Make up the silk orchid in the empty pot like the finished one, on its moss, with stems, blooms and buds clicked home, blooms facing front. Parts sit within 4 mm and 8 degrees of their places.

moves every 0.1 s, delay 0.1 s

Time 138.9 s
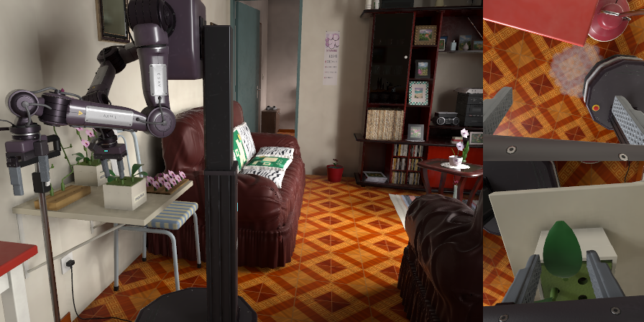C513 R378596604506599515402503519049e366486655 L363571491500600500504500600110e435534543

R498477498498502501500
R492474496496506501473
R477477495493513502500
R461482495489520504500
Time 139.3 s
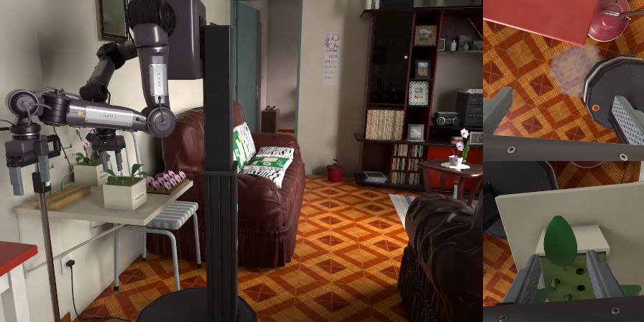C513 R374586603505599510403502525049e365481661 L363571491500600500504500600110e435534543

R453490498487524506500e503494533
R451498501486525507500e505497530
R452504503487525509500
R454509505488526511500
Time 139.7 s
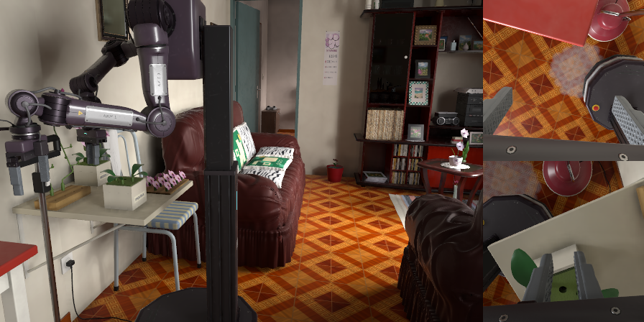C513 R353583602496599491418502558022e367480675 L363571491500600500504500600110e435534543

R458514508489526512500
R461518512490526513500
R464522515491526513500e512518512
R467525517493525514500e511520505
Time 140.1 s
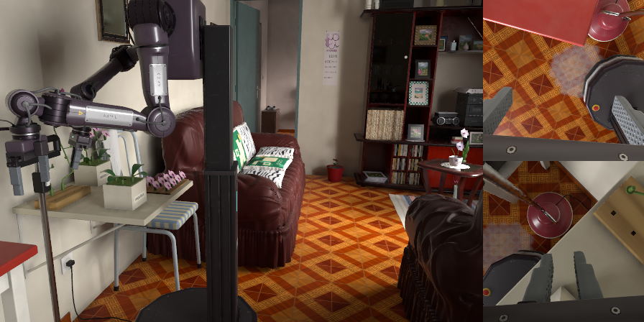C513 R334590606472594482447501585022e372487682 L363571491500600500504500600110e435534543

R471528520494525515500e512523501
R475531522495526516500e512526495
R478534526497526516500e512528487
R481536528499525516500e512531478
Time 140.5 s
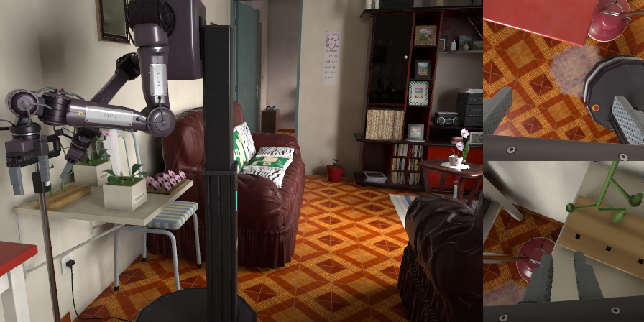C513 R321603615447584491484501599022e378498680 L363571491500600500504500600110e435534543

R481535530501524515500e513532471
R482532528501521513500e514531466
R483521520501514509500e510521471
R485509511501507505500
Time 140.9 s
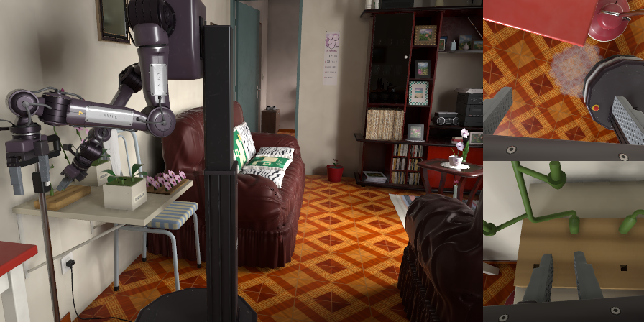C513 R312617628431572512518500598022e383510669 L363571491500600500504500600110e435534543

R491503504
hold
hold
hold
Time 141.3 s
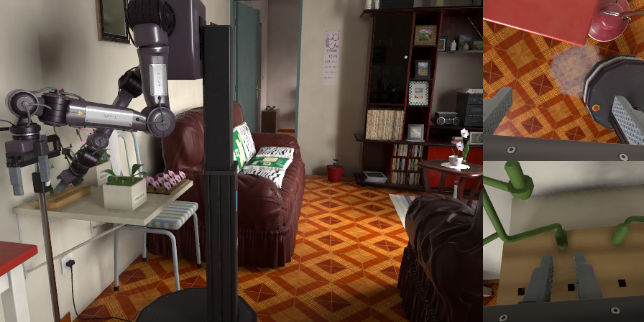C513 R308619629430569515521500598022e383511666 L363571491500600500504500600110e435534543

hold
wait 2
R501499499
hold
hold
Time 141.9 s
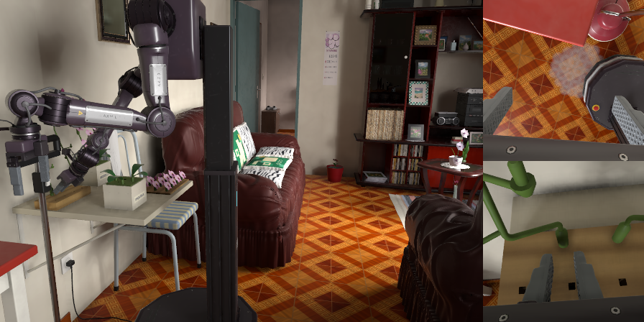C513 R308619629430570515521500598022e383511666 L363571491500600500504500600110e435534543

hold
R496500504
R490501506
R487501505
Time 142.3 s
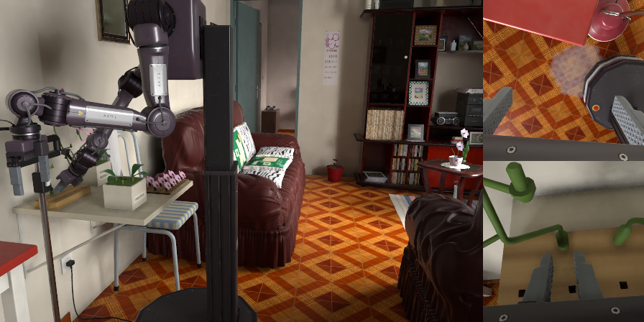C513 R306619630430569515521500598022e383511665 L363571491500600500504500600110e435534543

R487500504
R488499503
R491498503
R496498502
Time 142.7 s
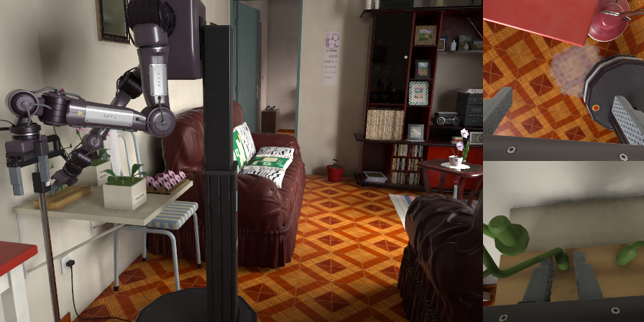C513 R300619631430570515521500598022e383512661 L363571491500600500504500600110e435534543

hold
hold
R501499501500499500478
hold
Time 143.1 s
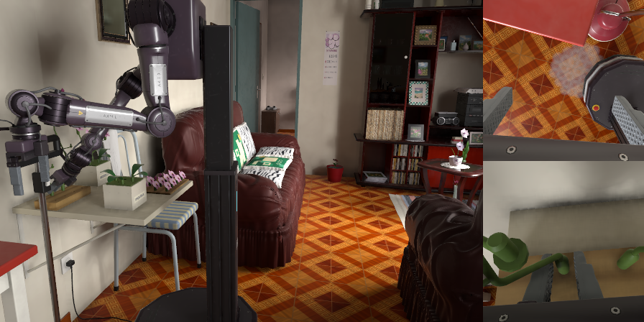C513 R300619631430570515521500598022e383512661 L363571491500600500504500600110e435534543

hold
hold
hold
hold
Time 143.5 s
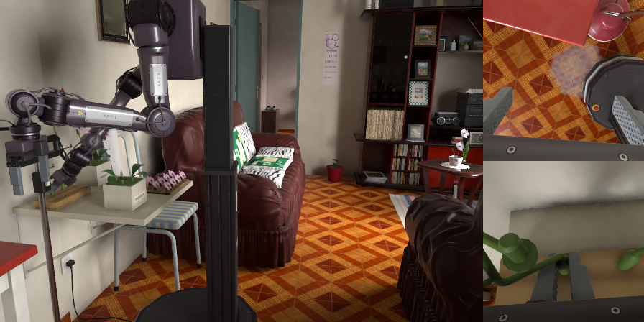C513 R300619631430570515520500598012e383512661 L363571491500600500504500600110e435534543

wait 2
R501492501
R501485501
R501480501
R503478500e492487516
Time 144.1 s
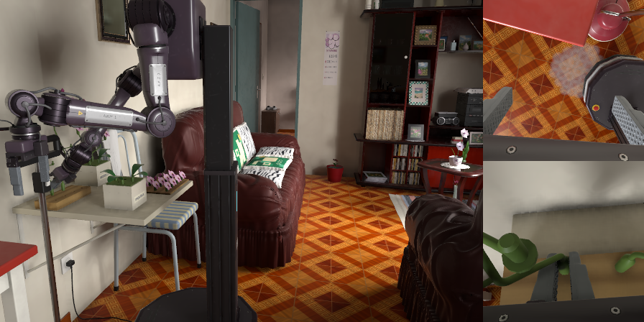C513 R300614631430570515520500598012e381509667 L363571491500600500504500600110e435534543

R510473499e492484523
R520468498e495482530
R531467497e499483532
R539468496
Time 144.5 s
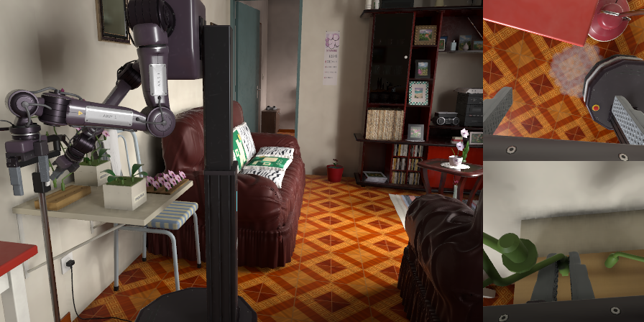C513 R308601630430570514520500598012e379501680 L363571491500600500504500600110e435534543

R543472496
R545475496500499500500
R547478495e502490515
R548482495
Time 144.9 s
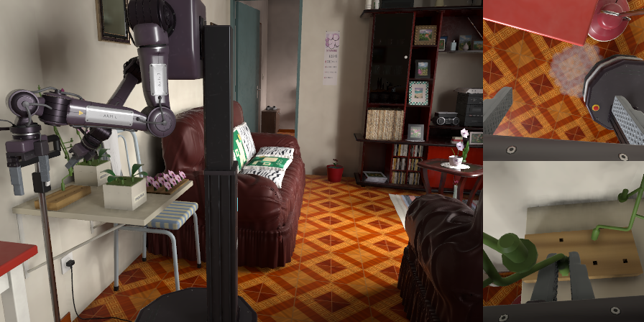C513 R328590628430570513519500598012e381495690 L363571491500600500504500600110e435534543

R549484495501499501500
R550487495
R551490495
R551493495
